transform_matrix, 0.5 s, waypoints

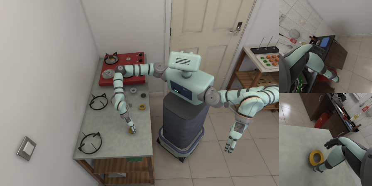R 542 -137 51, 0 0 -100, 26 97 0, 70, tips 13 -2 104, 20 81 105, 6 80 105. L 400 428 385, 0 0 -100, -97 -26 0, 81, tips 13 10 103, 18 -89 104, 3 -90 105. Base. Camera 887 419 1118, -44 -52 -73, -69 71 -9
right matrix: -0.965 0.262 -0.003 0.542 0.262 0.965 0.003 -0.137 0.004 0.002 -1.000 0.051; gripper: 0.070; thumb: 0.013 -0.002 0.104; index: 0.020 0.081 0.105; middle: 0.006 0.080 0.105
left matrix: 0.255 -0.967 0.001 0.400 -0.967 -0.255 0.003 0.428 -0.002 -0.002 -1.000 0.385; gripper: 0.081; thumb: 0.013 0.010 0.103; index: 0.018 -0.089 0.104; middle: 0.003 -0.090 0.105
base: 0.000 0.000 0.000

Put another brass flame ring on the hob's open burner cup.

right matrix: -0.964 0.266 0.000 0.543 0.266 0.964 0.000 -0.139 0.000 0.000 -1.000 0.028; thumb: 0.013 0.000 0.104; index: 0.020 0.079 0.105; middle: 0.006 0.079 0.105
left matrix: 0.255 -0.967 0.002 0.400 -0.967 -0.255 0.004 0.428 -0.003 -0.003 -1.000 0.385
